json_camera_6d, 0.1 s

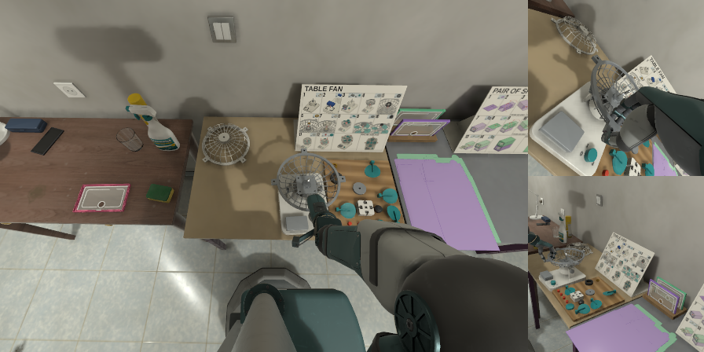R 167 123 727, 14 37 92, -5 -92 38, 22, tips 16 27 124, 22 63 126, 5 64 126. Base. Head 90 65. Camera 884, 0 -42 -91
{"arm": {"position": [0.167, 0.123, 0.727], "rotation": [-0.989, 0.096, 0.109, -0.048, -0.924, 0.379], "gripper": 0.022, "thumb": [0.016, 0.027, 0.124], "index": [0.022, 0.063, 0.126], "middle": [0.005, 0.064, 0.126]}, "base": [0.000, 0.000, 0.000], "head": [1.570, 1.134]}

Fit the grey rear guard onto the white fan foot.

{"arm": {"position": [0.166, 0.124, 0.729], "rotation": [-0.990, 0.096, 0.106, -0.050, -0.925, 0.376], "gripper": 0.008, "thumb": [0.020, 0.058, 0.113], "index": [0.020, 0.042, 0.117], "middle": [0.004, 0.053, 0.121]}, "base": [0.000, 0.000, 0.000], "head": [1.569, 1.134]}
